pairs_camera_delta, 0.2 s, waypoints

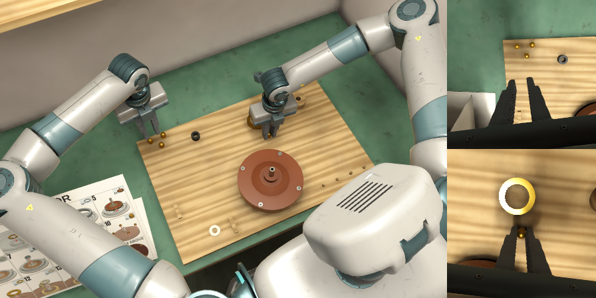R 143 -48 1252, 3 45 89, 95 -30 13, 16. L -200 -47 1098, 3 45 89, 86 -46 21, 21. Base. Camera 1128, -3 -45 -89

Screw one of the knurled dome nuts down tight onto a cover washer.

R: position x=+1 y=-5 z=-14 rotation rx=-0.1 ry=-1.3 rz=-2.7 grip=-16 | L: position x=+0 y=+0 z=+0 | base forward=+0 left=+0 turn_left=+0.0
